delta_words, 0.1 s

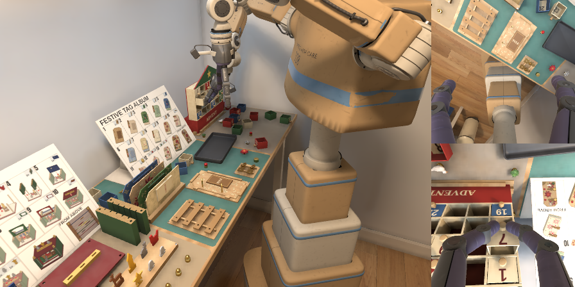R -60 500 1293, -47 86 19, -46 -5 -89, 7, tips 0 -13 146, 0 11 147. L 8 298 828, 0 100 0, -14 0 99, 126, tips 0 75 146, 0 -74 147. Base. Camera 679, -2 49 87, 100 5 0

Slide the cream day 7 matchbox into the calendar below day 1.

R left 4 away 2 close 7t500504498i500494498 L right 0 tipaway 0 B500500500
